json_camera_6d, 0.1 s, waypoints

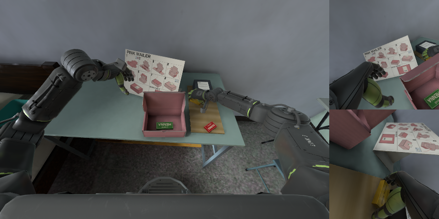R 225 -64 835, 24 26 94, -81 -47 34, 93, tips 15 -7 124, 21 101 126, 4 100 125, -13 100 122, -28 100 104. L -161 -109 527, 22 50 84, -8 86 -50, 64, tips 15 -7 124, 21 -86 125, 4 -87 125, -13 -87 122, -27 -88 110. Base. Head 0 53. Camera 1433, 0 -60 -80
{"right": {"position": [0.225, -0.064, 0.835], "rotation": [-0.531, 0.842, -0.095, -0.813, -0.474, 0.338], "gripper": 0.093, "thumb": [0.015, -0.007, 0.124], "index": [0.021, 0.101, 0.126], "middle": [0.004, 0.100, 0.125], "ring": [-0.013, 0.100, 0.122], "little": [-0.028, 0.100, 0.104]}, "left": {"position": [-0.161, -0.109, 0.527], "rotation": [0.973, -0.045, -0.225, -0.075, 0.862, -0.501], "gripper": 0.064, "thumb": [0.015, -0.007, 0.124], "index": [0.021, -0.086, 0.125], "middle": [0.004, -0.087, 0.125], "ring": [-0.013, -0.087, 0.122], "little": [-0.027, -0.088, 0.110]}, "base": [0.000, 0.000, 0.000], "head": [0.001, 0.918]}

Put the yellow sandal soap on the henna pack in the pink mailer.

{"right": {"position": [0.225, -0.064, 0.835], "rotation": [-0.534, 0.840, -0.097, -0.812, -0.477, 0.336], "gripper": 0.069, "thumb": [0.015, 0.005, 0.124], "index": [0.021, 0.090, 0.126], "middle": [0.004, 0.087, 0.125], "ring": [-0.013, 0.088, 0.122], "little": [-0.028, 0.093, 0.107]}, "left": {"position": [-0.161, -0.109, 0.527], "rotation": [0.973, -0.045, -0.224, -0.075, 0.862, -0.502], "gripper": 0.064, "thumb": [0.015, -0.007, 0.124], "index": [0.021, -0.086, 0.125], "middle": [0.004, -0.087, 0.125], "ring": [-0.013, -0.088, 0.122], "little": [-0.027, -0.088, 0.110]}, "base": [0.000, 0.000, 0.000], "head": [0.007, 0.914]}
